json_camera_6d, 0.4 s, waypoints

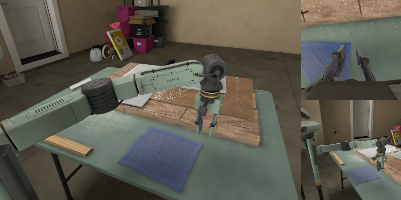R 206 110 708, 4 86 51, 86 22 -45, 30. Camera 531, -1 -87 -49
{"arm": {"position": [0.206, 0.110, 0.708], "rotation": [0.503, -0.458, 0.733, 0.863, 0.223, -0.453], "gripper": 0.030}}

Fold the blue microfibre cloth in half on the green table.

{"arm": {"position": [0.197, 0.120, 0.716], "rotation": [0.495, -0.429, 0.756, 0.869, 0.233, -0.436], "gripper": 0.030}}
